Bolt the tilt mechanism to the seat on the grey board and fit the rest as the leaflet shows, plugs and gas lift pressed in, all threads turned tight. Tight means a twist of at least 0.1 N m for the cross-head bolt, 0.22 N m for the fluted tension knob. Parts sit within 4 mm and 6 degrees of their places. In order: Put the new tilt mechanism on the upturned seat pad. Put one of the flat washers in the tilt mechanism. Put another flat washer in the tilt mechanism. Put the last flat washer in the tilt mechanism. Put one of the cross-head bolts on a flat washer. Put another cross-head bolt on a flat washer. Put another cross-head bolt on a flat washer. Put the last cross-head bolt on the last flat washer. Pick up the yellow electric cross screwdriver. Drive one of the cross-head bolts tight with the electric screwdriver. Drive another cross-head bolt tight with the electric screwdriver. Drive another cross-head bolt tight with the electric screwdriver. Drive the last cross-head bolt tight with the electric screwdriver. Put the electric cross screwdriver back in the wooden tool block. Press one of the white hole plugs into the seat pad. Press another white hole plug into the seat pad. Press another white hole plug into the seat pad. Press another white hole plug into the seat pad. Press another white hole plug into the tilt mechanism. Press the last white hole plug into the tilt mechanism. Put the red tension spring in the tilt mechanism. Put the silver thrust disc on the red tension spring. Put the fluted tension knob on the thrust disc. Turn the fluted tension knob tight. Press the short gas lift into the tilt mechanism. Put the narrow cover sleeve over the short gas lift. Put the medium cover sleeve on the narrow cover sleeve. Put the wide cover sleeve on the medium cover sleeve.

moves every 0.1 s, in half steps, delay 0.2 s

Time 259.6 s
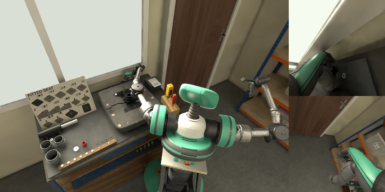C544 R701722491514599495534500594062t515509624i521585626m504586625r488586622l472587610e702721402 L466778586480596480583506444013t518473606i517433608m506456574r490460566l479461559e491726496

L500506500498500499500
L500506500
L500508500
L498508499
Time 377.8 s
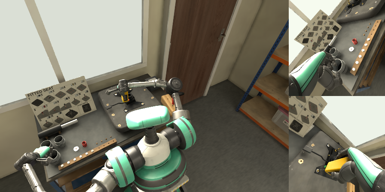C544 R466722481514599508465497594035t513521624i520571625m505572625r488572621l472586610e551691471 L365750374500600500501500400010t517471606i518435607m506457574r490460566l479461559e423708293

hold
R501510503501502498500
hold
R502512501
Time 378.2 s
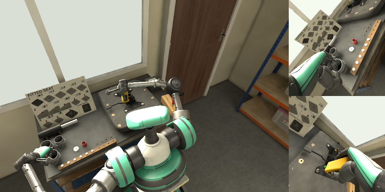C544 R466722481514599508465497594035t514521624i520571625m504571625r488572621l472586610e550691471 L365750374500600500501500400010t517471606i518435607m506457574r490460566l479461559e423708293

hold
R502510501
R501510503
hold
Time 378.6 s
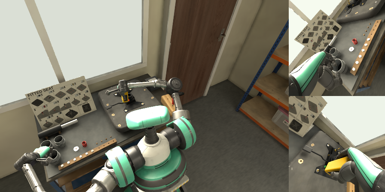C544 R466722480514599508466497594035t514521624i520571625m504571625r488571621l472586610e550691471 L365750374500600500501500400010t517471606i518435607m506457574r490460566l479461559e423708293

R501512503
hold
hold
hold
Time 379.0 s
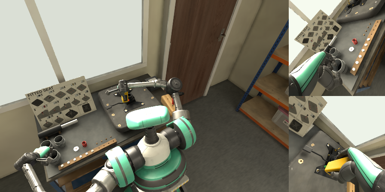C544 R466722481514599508466497594035t515521624i520571625m504571625r488571621l472586610e550691471 L365750374500600500501500400010t517471606i518435607m506457574r490460566l479461559e423708293

hold
hold
R501510503500502500500
hold
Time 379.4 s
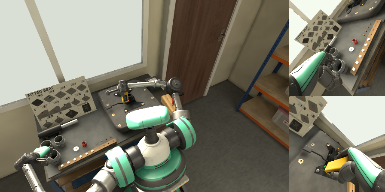C544 R466722481514599508466497594035t515521624i520571625m504571625r488571621l472586610e550691471 L365750374500600500501500400010t517471606i518435607m506457574r490460566l479461559e423708293

Ri500477493r500495499
R502512501
hold
hold
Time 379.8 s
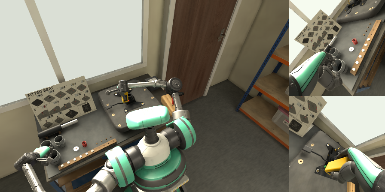C544 R466723481514599508466497594035t515521624i521571625m504571625r488571621l472586610e550691471 L365750374500600500501500400010t517471606i518435607m506457574r490460566l479461559e423708293

hold
hold
hold
hold
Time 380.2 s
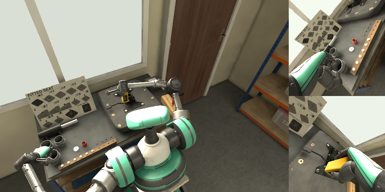C544 R466723481514599508466497594035t515521624i521571625m504571625r487572621l472586610e550691471 L365750374500600500501500400010t517471606i518435607m506457574r490460566l479461559e423708293

hold
R502512501
hold
hold
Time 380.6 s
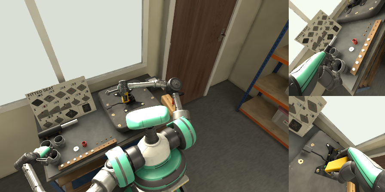C544 R466723481514599508466497594035t515521624i521571625m504571625r487571621l472586610e550691471 L365750374500600500501500400010t517471606i518435607m506457574r490460566l479461559e423708293

hold
R500506500
R500506500
R500508500500502500500
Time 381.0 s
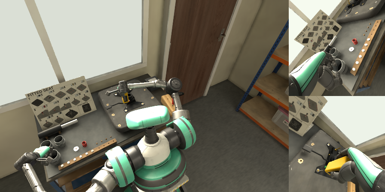C544 R466724481514599508466497594035t515521624i521571626m504571625r487571621l472586610e550691471 L365750374500600500501500400010t517471606i518435607m506457574r490460566l479461559e423708293

hold
R500510500
hold
hold
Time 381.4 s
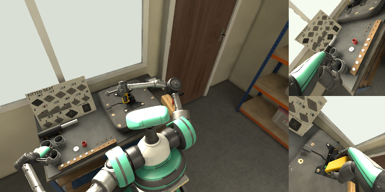C544 R466724481514599508467497594035t515521624i521571626m504571625r487571621l472586610e550691471 L365749374500600500501500400010t517471606i518435607m506457574r490460566l479461559e423708293

R501510503
hold
hold
hold
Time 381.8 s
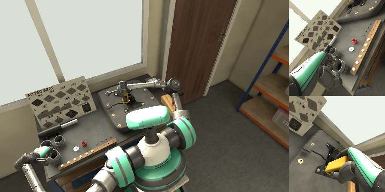C544 R466724481514599508467497594035t515521624i521571626m504571625r487571621l472586610e550691471 L365750374500600500501500400010t517471606i518435607m506457574r490460566l479461559e423708293

hold
R501512503
hold
R501510503
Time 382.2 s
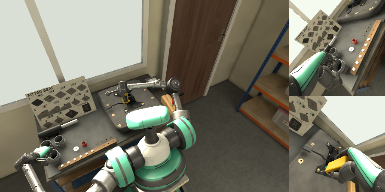C544 R466725481515599508467497594035t515521624i521571626m504571625r487571621l472586610e550691471 L365750374500600500501500400010t517471606i518435607m506457574r490460566l479461559e423708293

hold
hold
R501510503500502500500
R499498502500500500500
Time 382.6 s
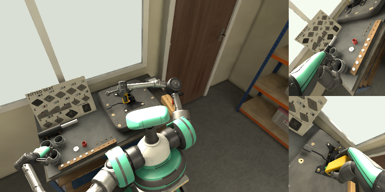C544 R466725481515599507468498595035t515521624i521572626m504572625r487571621l472586610e550691471 L365750374500600500501500400010t517471606i518435607m506457574r490460566l479461559e423708293

hold
hold
hold
hold
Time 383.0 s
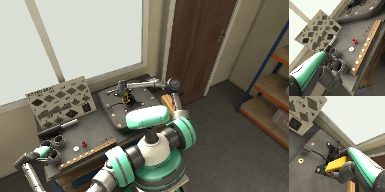C544 R466724481515599507467498595035t515521624i521572626m504572625r487571621l472586610e550691471 L365750375500600500501500400010t517471606i518435607m506457574r490460566l479461559e423708293

hold
hold
R500496500e505490496
Re507482492
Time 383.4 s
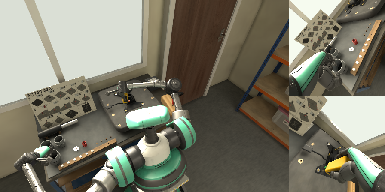C544 R466724481515599507467498595035t515521624i521572626m504572625r487571621l472586610e550691471 L365749374500600500501500400010t517471606i518435607m506457574r490460566l479461559e423708293

R502494501
R500492500
hold
R501494498
